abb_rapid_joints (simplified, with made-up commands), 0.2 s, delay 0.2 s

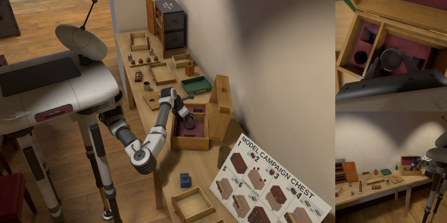R joints 95 87 -70 143 -99 84 50, 609 -124 94, 51 -2 -86, -3 -100 0, 57. Torso joints 535. Base. Camera -56 -1166 1115, 36 70 -62, 88 -48 -3
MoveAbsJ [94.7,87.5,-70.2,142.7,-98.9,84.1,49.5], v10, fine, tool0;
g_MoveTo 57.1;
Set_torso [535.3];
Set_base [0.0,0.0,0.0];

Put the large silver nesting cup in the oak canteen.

MoveAbsJ [93.7,87.4,-71.4,141.7,-100.2,83.6,49.5], v30, fine, tool0;
g_MoveTo 47.2;
